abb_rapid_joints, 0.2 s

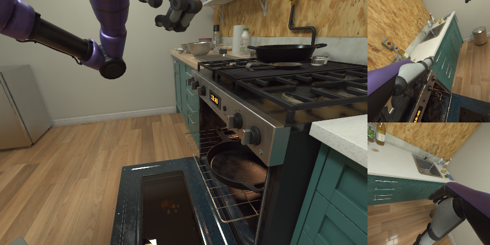R joints 118 6 -88 92 -104 91 -94, 721 117 844, 0 0 -100, 100 0 0, 168, tips 26 -18 216, 37 182 218, 7 183 219, -22 184 213, -49 181 180. L joints -5 56 57 140 76 -107 21, 447 645 737, 6 1 -100, -100 -2 -6, 0, tips 113 -167 140, 39 -113 166, 8 -117 176, -22 -108 167, -52 -98 144. Torso joints 408. Camera 795 249 748, -52 74 -43, 83 55 -5
T_ROB_R: MoveAbsJ [117.8,5.6,-88.0,91.7,-103.7,91.1,-94.3], vmax, fine, tool0;
T_ROB_R: g_MoveTo 168.0;
T_ROB_R: Set_thumb [26.2,-18.5,216.2];
T_ROB_R: Set_index [36.9,182.3,218.3];
T_ROB_R: Set_middle [6.9,183.1,219.3];
T_ROB_R: Set_ring [-21.9,183.8,212.8];
T_ROB_R: Set_little [-49.1,180.7,180.0];
T_ROB_L: MoveAbsJ [-4.7,56.4,56.6,139.5,76.3,-107.3,20.8], vmax, fine, tool0;
T_ROB_L: g_MoveTo 0.0;
T_ROB_L: Set_thumb [112.8,-167.2,139.8];
T_ROB_L: Set_index [39.1,-112.9,166.3];
T_ROB_L: Set_middle [8.5,-116.8,175.9];
T_ROB_L: Set_ring [-21.7,-108.0,166.7];
T_ROB_L: Set_little [-52.0,-97.8,143.8];
Set_torso [408.3];

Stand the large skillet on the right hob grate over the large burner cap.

T_ROB_R: MoveAbsJ [117.9,5.6,-88.0,91.8,-103.7,91.1,-94.2], vmax, fine, tool0;
T_ROB_L: MoveAbsJ [-7.5,48.8,63.1,139.9,73.7,-107.8,13.1], vmax, fine, tool0;
T_ROB_L: Set_thumb [108.8,-169.2,138.8];
T_ROB_L: Set_index [39.1,-109.9,163.2];
T_ROB_L: Set_middle [8.5,-112.8,172.9];
T_ROB_L: Set_ring [-21.7,-105.0,163.7];
T_ROB_L: Set_little [-52.0,-95.8,140.8];
